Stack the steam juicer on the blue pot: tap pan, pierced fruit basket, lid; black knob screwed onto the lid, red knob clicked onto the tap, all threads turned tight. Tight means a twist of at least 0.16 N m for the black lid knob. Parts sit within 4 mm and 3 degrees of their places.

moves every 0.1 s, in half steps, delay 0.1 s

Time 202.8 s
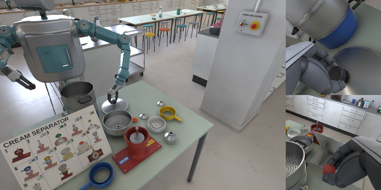C535 R353616436536587534569500428020t515528625i521563626m505563625e260612461 L446690500501600500569500572029t515476624i521432625m504433625e463603574

L498502499500562500500
L498502499500536500500
L498502501500516500500
hold
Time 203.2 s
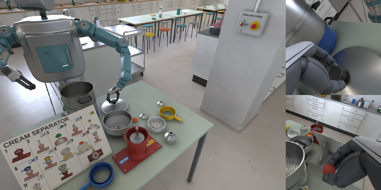C535 R353616436536587534569500428020t515528625i521563626m505563625e260612461 L446690500500600500593500536029t515476624i521432625m504433625e461607566

hold
L498470501
L500438500
L501408498
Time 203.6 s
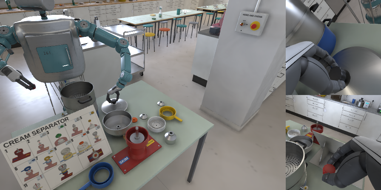C535 R353616436536587534569500428020t515528625i521563626m505563625e260612461 L446688500500600500594500534029t515476624i521432625m504433625e461606566

L500398500
L500392500
L500392500e514452519
L500394500e511454516
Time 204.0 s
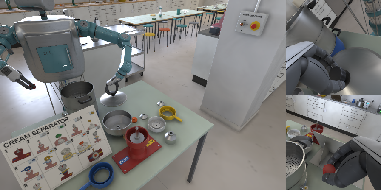C535 R353616436536587534569500428020t515528625i521563626m505563625e260612461 L446668500500600500594500534029t515476624i521432625m504433625e465597571

L500396500501498502500
L498406499500488500500
L496416499500476500500
L493426498501468502500
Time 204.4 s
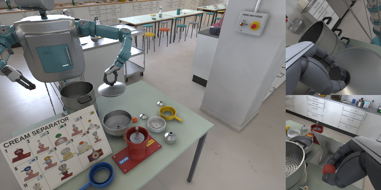C535 R353616436536587534569500428020t515528625i521563626m505563625e260612461 L446647500500600500593500537029t515476624i521432625m504433625e467588575

L491432496501464502500
L483438492500462500500
L476442490500462500500
L467448486500462500500t501473491i499518494m501509497
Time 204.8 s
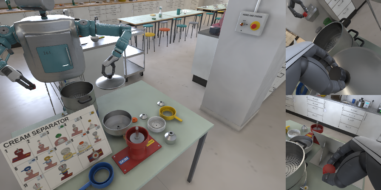C535 R353616436536587534569500428020t515528625i521563626m505563625e260612461 L443631499500600500579500562029t515476624i521432625m504433625e467582582

L462454482500462500500
L451462474501462502500
L446468470499462502500
L440478465498462501500
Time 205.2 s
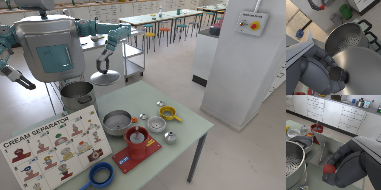C535 R353616436536587534569500428020t515528625i521563626m505563625e260612461 L436623496500600500561499579029t514476624i520432625m504432625e467581582

L440486463500462500500
L442492464501462502500e503506443
L447498467501460502500
L454500469500462500500
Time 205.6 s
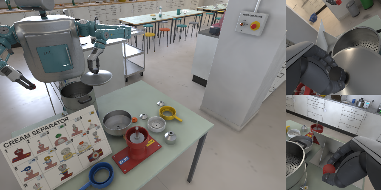C535 R353616436536587534569500428020t515528625i521563626m505563625e260612461 L422620487500600500535500594029t514476624i520432625m504432625e467583569

L461502474500462500500
L471502479500462500500
L477502484498462501500
L482500486498462501500
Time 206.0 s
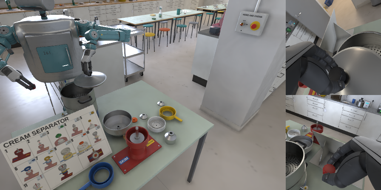C535 R353616436536587534569500428020t515528625i521563626m505563625e260612461 L415620483501600501511499599029t514476624i520432625m504432625e466585560

L484500488500462500500
L482500486500462500500
L476500482500462500500
L463502471500462500500e468504416
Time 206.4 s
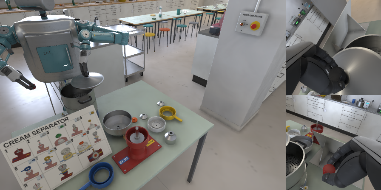C535 R353616436536587534569500428020t515528625i521563626m505563625e260612461 L411621480500600500483500599029t514476624i520432625m504432625e464587549

L449506460500464500500
L441510454500470500500
L444510456500478500500
L465506472500488500500t503473491i500518494
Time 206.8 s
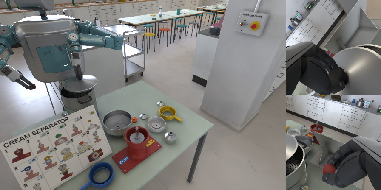C535 R353616436536587534569500428020t515528625i521563626m505563625e260612461 L401622472500600500459500591029t514476624i520432625m504432625e454589530

L487500491
L500498500
hold
hold
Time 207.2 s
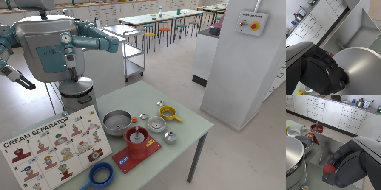C535 R353616436536587534569500428020t515528625i521563626m505563625e260612461 L397623469500600500454500589029t514476624i520432625m504432625e449590524

hold
hold
L500504500
Rt501517495i499486495m500497499 L498512499
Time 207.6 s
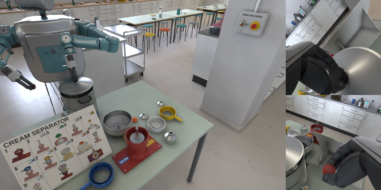C535 R353616436536587534569500428020t515528625i521563626m505563625e260612461 L397623469500600500454500589029t514476624i520432625m504432625e449590524

L498516499498500501500
L498518501
L501518502
L500518500
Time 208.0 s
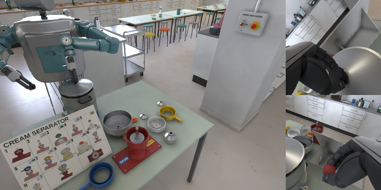C535 R353616436536587534569500428020t514528625i521563626m505564625e260612461 L397627469500600500454500589029t514476624i520432625m504432625e449592525

L500514500
L500510500
L500504500
hold
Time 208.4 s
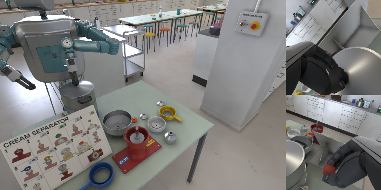C535 R353616436536587534569500428020t514528625i521563626m505564625e260612461 L397630469500600499454500589029t514476624i520432625m504432625e449594526

Lt504473491
hold
L500498500500502500500
Rt504517495m500496499 L500498500500516500500t504471490i500520493m500510496
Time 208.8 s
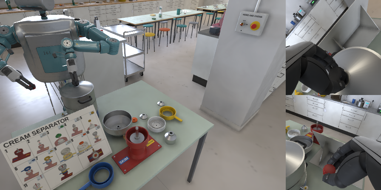C535 R353616436536587534569500428020t514528625i521563626m505564625e260612461 L397630469500600499454500589029t515476624i520432625m504432625e449594526

L500500500502534499500e521488523
L500502500502562499500
L498502501500588500500
L498502501500600500500
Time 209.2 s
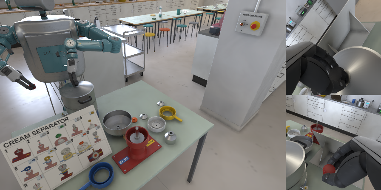C535 R353616436536587534569500428020t515528625i521563626m504563625e260612461 L397630469500600500477500597029t516476624i521432625m504433625e453592530

L499502502500602500500
L499502502501600502500
L499502502501600502500
L500502500500600500500
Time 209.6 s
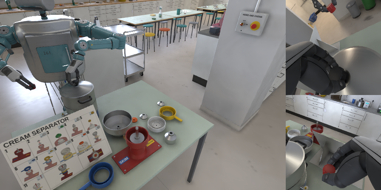C535 R353616436536587534569500428020t516528625i521563626m504563625e260612461 L397630469500600501548499588029t516476624i521432625m504433625e460589540

L500502500500602500500
L500502500500604500500
L501502502500604500500t501470490m501509497
L499502502500604500500e456498431
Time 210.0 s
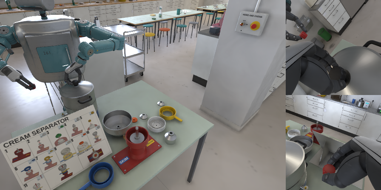C535 R353616436536587534569500428020t516528625i521563626m504563625e260612461 L397630469500600500594500534029t517476624i521432625m504433625e456590535

L501502502500604500500
L501502502500604500500
L501502502499604498500
L500502500499604498500e436466435
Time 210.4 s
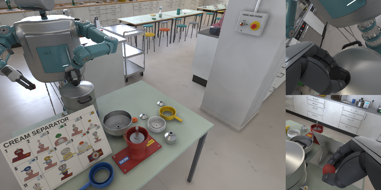C535 R353616436536587534569500428020t516528625i521563626m504563625e260612461 L397630469499600500592501461029t515476624i521432625m504433625e446590520

L500502500499604498500e439438440
L500502500499602498500e440424448
L500502500499602498500e440432457
L502500499499602498500e445440468
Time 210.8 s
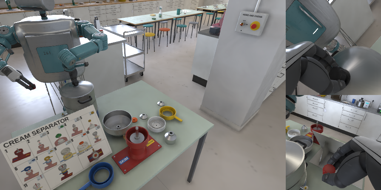C535 R353616436536587534569500428020t516528625i521563626m504563625e261612461 L397630469499600500541500409029t516476624i522432625m504433625e433579508

Rt501517495 L502500499499600498500e457454479
L502500499499582498500
L502500499500558500500
L502500501500532500500
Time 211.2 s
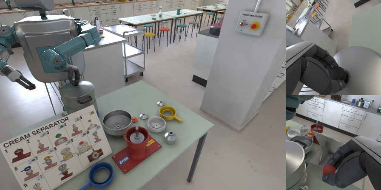C535 R353616436536587534569500428020t515528625i521563626m504563625e260612461 L397630469500600500475500403029t515476624i522432625m504433625e424570503

hold
L500500500
hold
Lt502476493i499516495m501508498
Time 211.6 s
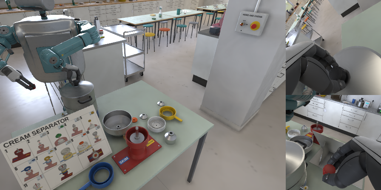C535 R353616436536587534569500428020t515528625i521563626m504563625e260612461 L397630469500600500461500408029t515476624i522432625m504432625e423569503

L500500500500498500500t501491498i499506498m500503499
L500500500500496500500t500501500i500499500m500499500
L499500498500490500500t500501500i500499500
L498498499500482500500t500501500i500498500m500498500
L498498499500456500500t500502500i500498500m500498500
